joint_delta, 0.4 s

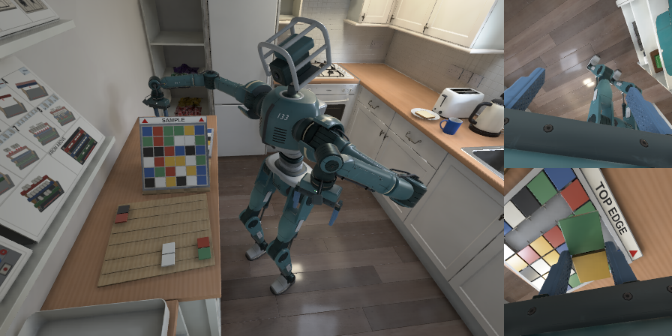R joints 104 81 -107 60 -87 89 -59, 389 -658 183, -1 0 -100, 62 -78 -1, 46. L joints 125 97 -97 128 -75 114 -125, 271 401 296, 0 0 -100, 34 -94 0, 110. Torso joints 473. Base. Camera 748 699 876, -48 -62 -62, -81 58 4

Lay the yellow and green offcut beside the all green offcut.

R502502501505498501503492 L500501500499499500498500 B502481520
